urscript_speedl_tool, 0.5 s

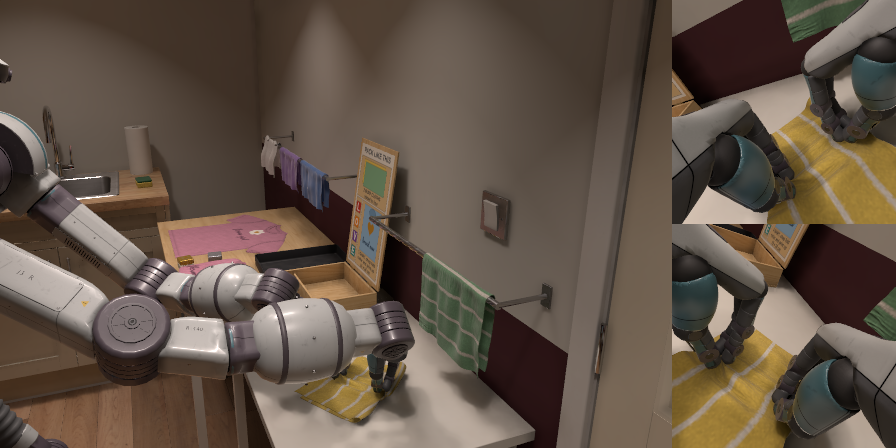R 84 721 1069, -12 99 10, 36 -5 93, 0, tips 23 54 150, 30 66 154, 7 66 153. L -6 720 1130, 13 99 -8, -74 4 -67, 0, tips 21 -48 154, 27 -67 156, 6 -65 153. Base. Camera 1543, 0 31 95, 100 1 0

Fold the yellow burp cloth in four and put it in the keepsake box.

speedl(in_tool([0.009, 0.001, -0.049, 0.03, 0.01, 0.00]), a=5) # right
rq_move(254) # right
set_thumb([0.000, 0.000, 0.000]) # right
set_index([0.000, 0.000, 0.000]) # right
set_middle([0.000, 0.000, 0.000]) # right
speedl(in_tool([0.008, -0.001, -0.050, 0.02, 0.00, 0.00]), a=5) # left
rq_move(255) # left
set_thumb([0.000, 0.000, 0.000]) # left
set_index([0.000, 0.000, 0.000]) # left
set_middle([0.000, 0.000, 0.000]) # left
set_base([0.000, 0.000, 0.000])
